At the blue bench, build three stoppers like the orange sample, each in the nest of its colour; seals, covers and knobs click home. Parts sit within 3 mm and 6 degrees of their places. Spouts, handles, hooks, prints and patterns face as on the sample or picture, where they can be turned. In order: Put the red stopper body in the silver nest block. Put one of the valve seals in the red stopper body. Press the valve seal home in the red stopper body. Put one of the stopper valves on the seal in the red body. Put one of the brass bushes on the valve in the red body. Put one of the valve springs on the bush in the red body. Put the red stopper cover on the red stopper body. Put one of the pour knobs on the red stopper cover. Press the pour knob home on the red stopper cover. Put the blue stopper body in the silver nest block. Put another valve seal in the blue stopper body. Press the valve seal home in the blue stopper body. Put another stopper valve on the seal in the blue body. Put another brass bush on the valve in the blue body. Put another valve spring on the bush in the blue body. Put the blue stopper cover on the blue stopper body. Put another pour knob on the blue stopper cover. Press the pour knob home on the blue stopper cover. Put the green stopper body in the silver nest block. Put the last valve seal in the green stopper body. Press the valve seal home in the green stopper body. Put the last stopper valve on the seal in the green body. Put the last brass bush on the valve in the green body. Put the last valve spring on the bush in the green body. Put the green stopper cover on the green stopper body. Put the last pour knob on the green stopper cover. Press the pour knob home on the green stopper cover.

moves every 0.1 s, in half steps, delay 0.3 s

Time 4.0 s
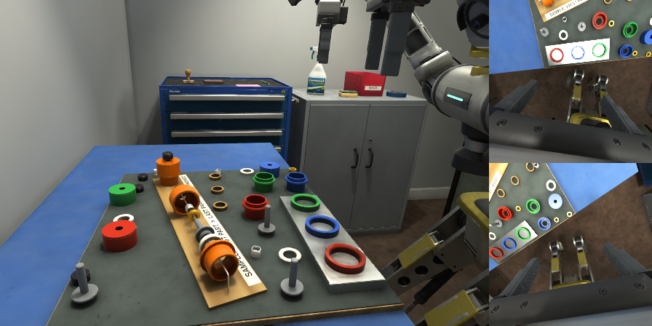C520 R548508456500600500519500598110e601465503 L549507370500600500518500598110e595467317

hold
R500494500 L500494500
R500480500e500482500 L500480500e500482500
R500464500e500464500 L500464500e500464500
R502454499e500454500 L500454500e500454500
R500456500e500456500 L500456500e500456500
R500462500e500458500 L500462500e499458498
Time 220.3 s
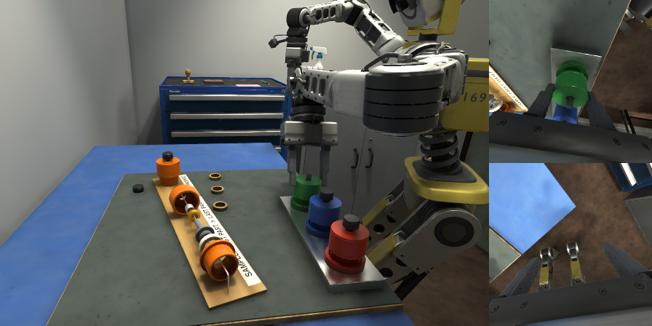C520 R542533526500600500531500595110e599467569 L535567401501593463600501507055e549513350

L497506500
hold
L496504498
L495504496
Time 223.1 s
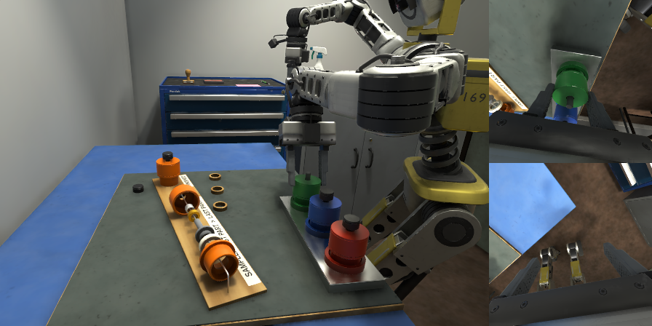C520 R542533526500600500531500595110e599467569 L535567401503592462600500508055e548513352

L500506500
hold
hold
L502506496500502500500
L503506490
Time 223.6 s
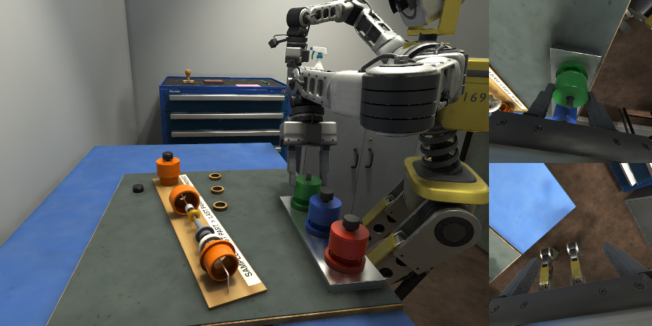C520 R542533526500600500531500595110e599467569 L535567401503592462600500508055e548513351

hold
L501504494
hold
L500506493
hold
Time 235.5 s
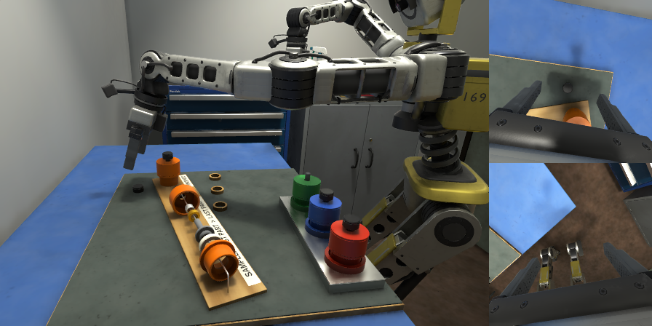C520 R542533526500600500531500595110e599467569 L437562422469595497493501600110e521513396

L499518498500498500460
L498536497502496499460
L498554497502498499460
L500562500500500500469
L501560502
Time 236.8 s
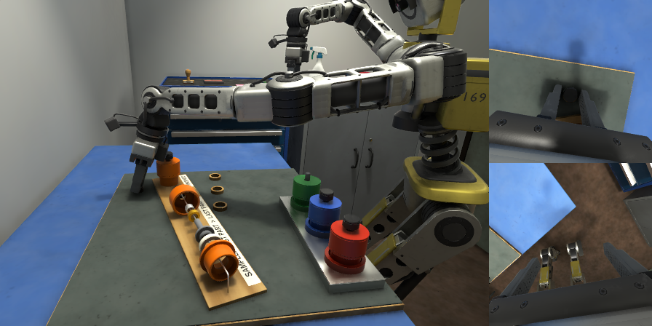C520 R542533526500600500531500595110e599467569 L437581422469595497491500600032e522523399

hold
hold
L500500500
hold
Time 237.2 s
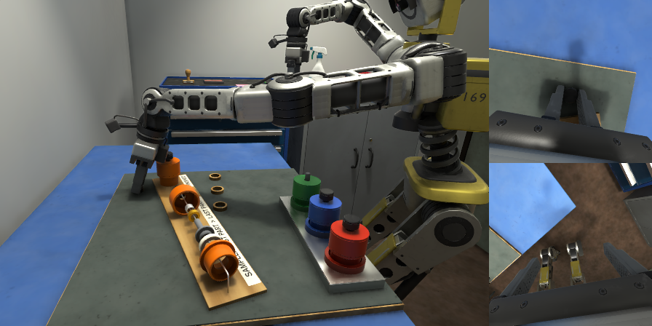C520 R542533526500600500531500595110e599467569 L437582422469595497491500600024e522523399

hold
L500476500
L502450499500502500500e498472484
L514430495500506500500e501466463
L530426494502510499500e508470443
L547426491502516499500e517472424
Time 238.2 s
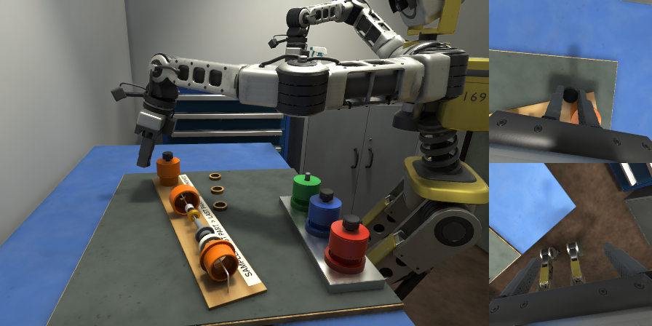C520 R542533526500600500531500595110e599466569 L445563420469595500501500600024e524515387

L609474477500538497500
L610484479500538497500
L610492479502540499500
L610498479500540500500
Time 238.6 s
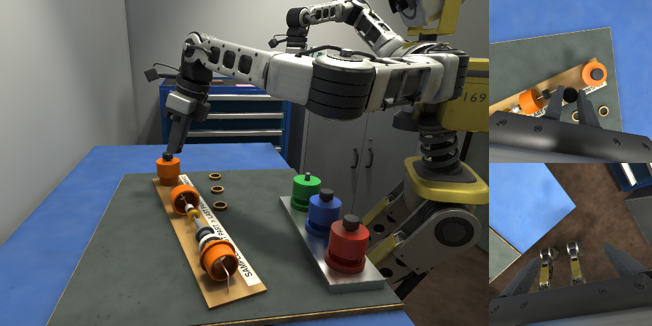C520 R542533526500600500531500595110e599467569 L468553416470595509529500596024e537512362

L611502478499540498500
L610504479500540497500
L611508478500540497500
L610510476502538499500
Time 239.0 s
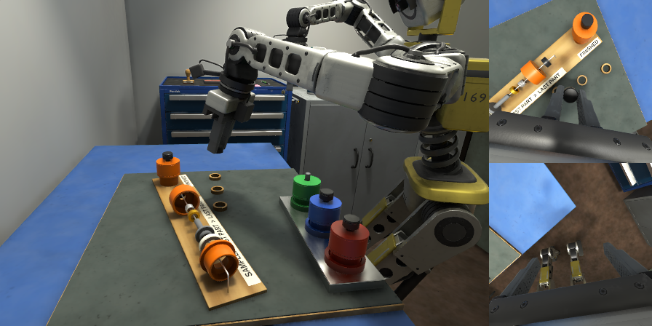C520 R542533526500600500531500595110e599467569 L489552412473595516552501586024e549512351

L609512477502538499500
L605512479502538499500
L601512480499536498500e594494478
L581512482499528498500e580496488
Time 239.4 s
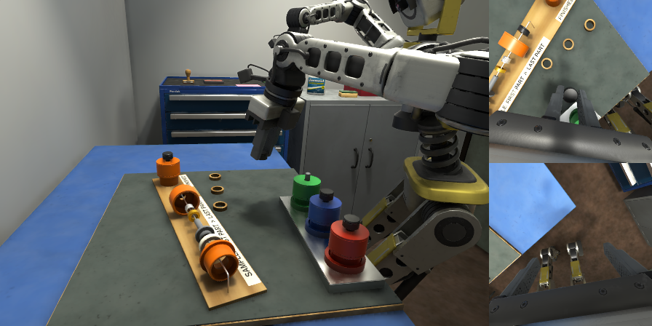C520 R542533526500600500531500595110e599467569 L515554406479595524576500565024e573508338

L555510488502520499500e560494495
L530508494500512497500e530494498
L509502499500504500500e509502499
L500500500e500504500
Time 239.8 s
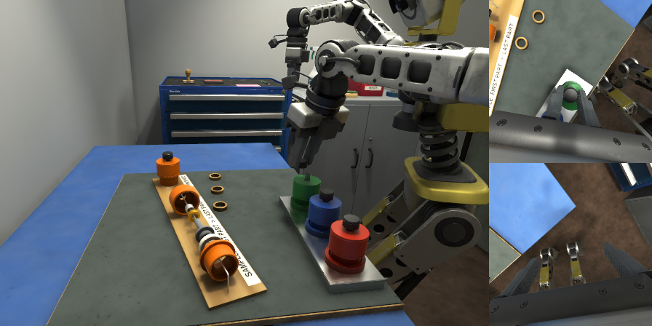C520 R542533526500600500531500595110e599467569 L533556403485595527588500548024e590506335

Le498498501
hold
hold
L498506497
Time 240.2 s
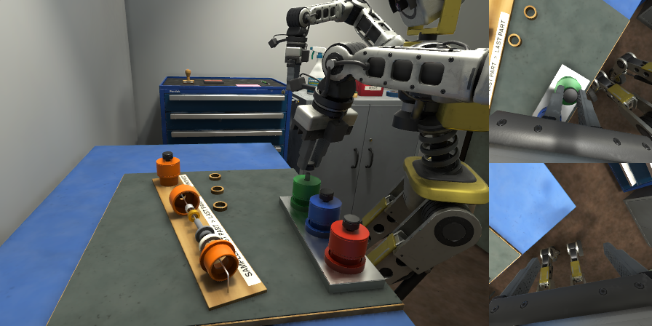C520 R542533526500600500531500595110e599466569 L534556402486595528589500546024e592507335

L498512494
L499514496
L500512500
L500512500
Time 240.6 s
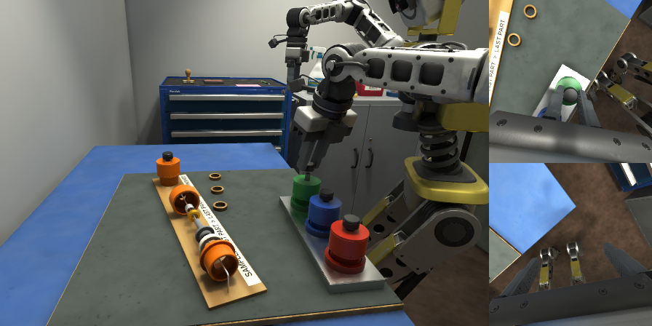C520 R542533526500600500531500595110e599467569 L534558402486595528589500546024e592506335

L500512500
hold
hold
L500500500
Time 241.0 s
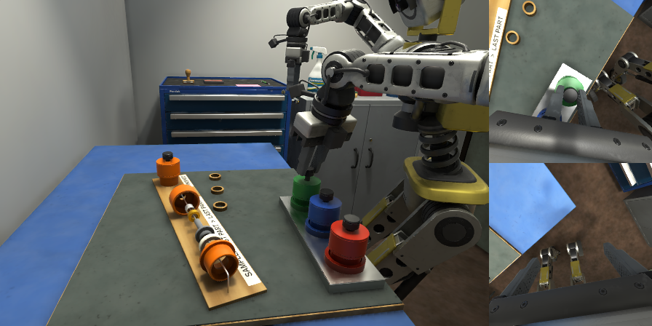C520 R542533526500600500531500595110e599467569 L534560402486595528589500546024e592506335

hold
L500500500500500500511
hold
hold
hold
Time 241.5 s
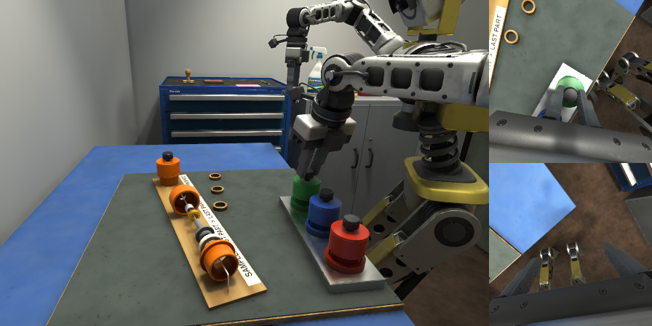C520 R542533526500600500531500595110e599467569 L534561402486595528589500546035e592506335

L500494500489500495500
L499488498479500491500
L499488498474500487500
L500488497474500487500
L502492496475500486500
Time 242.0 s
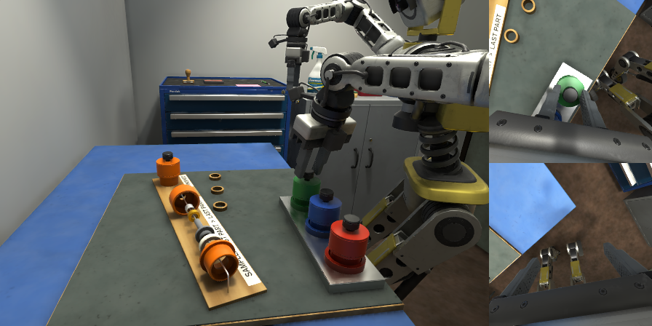C520 R542533526500600500531500595110e599467569 L534560402488597523589500546035e587506336

L502496496476500487500
L502498499485500493500
L500496500
hold
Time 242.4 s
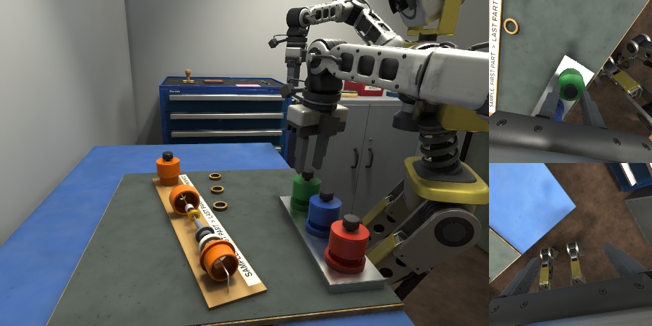C520 R542533526500600500531500595110e599467569 L534557401498600504589500546035e572508339

hold
L500500500500500500465
hold
hold
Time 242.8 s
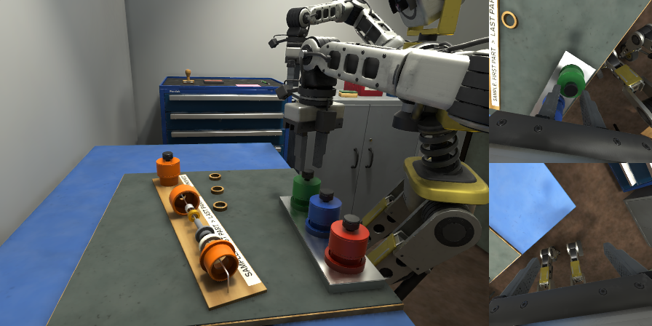C520 R542533526500600500531500595110e599467569 L534557401500600500589500546035e570509339

hold
L500504500
L500514500
L502526499
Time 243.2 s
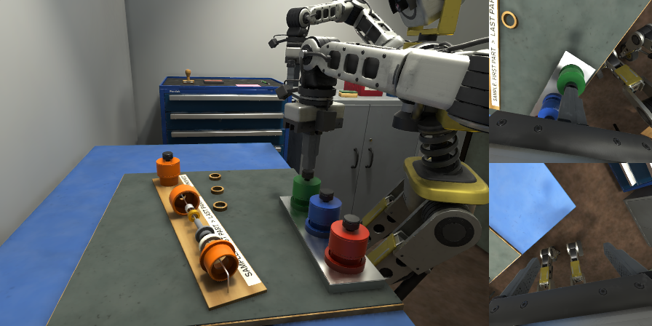C520 R542533526500600500531500595110e599467569 L534557401500600500589500546000e570509339

L502530499
L502536496
L502536496
hold
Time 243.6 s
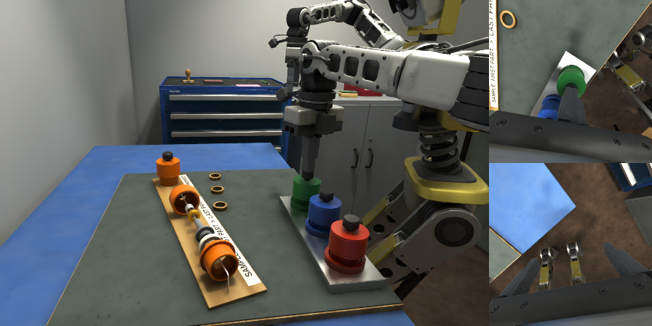C520 R542533526500600500531500595110e599467569 L534558401499600500589501546000e571508339

hold
hold
L500500497
L500464497499500496540
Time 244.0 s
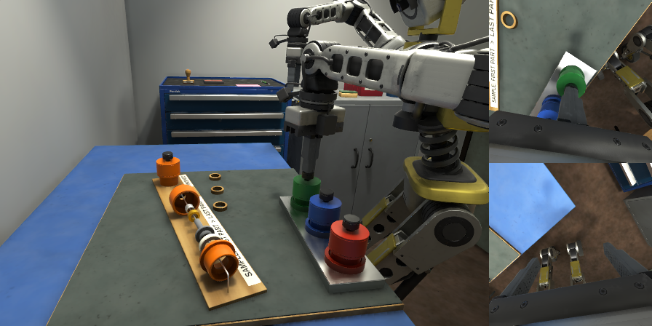C520 R543533526500600500531500595110e599467569 L534559401498600500589501546000e572508339

L499430498500500500540
L503416500500500500540
L500430500500500500519
L498448501
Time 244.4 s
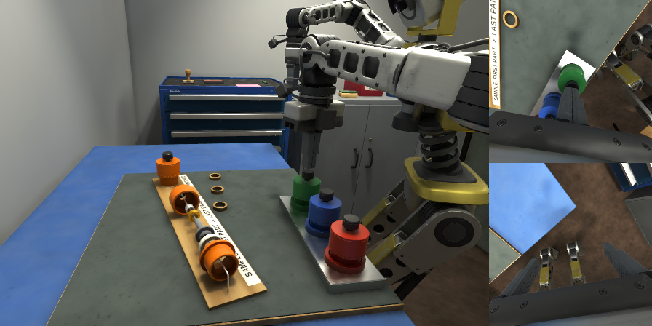C520 R542533526500600500531500595110e599467569 L534551401500600500589500546031e570509339

L500472500
hold
L500500500
L500500500
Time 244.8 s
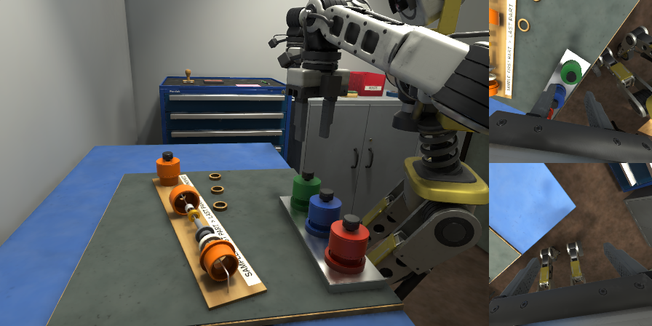C520 R542533526500600500531500595110e599467569 L534540401500600500589500546050e567508340

hold
hold
hold
hold
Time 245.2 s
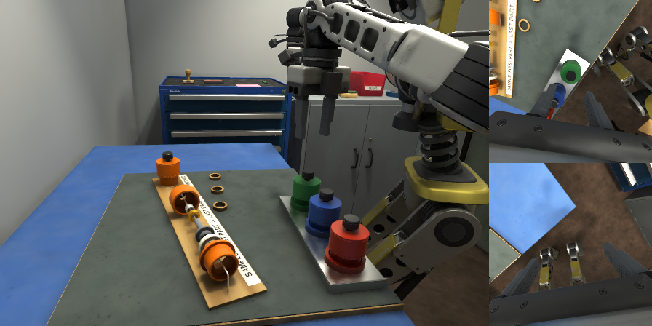C520 R542533526500600500531500595110e599467569 L534540401500600500589500546050e567508340

hold
hold
hold
hold
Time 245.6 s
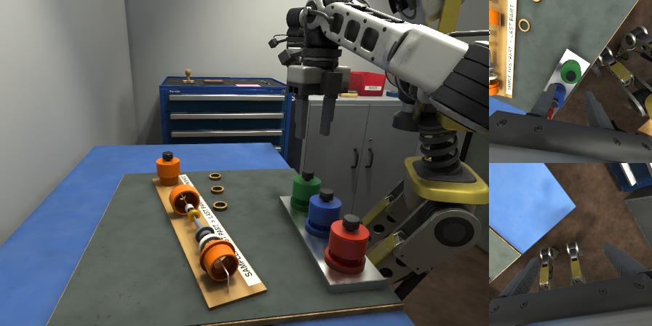C520 R542533526500600500531500595110e599467569 L534540401500600500589500546050e567508340

done
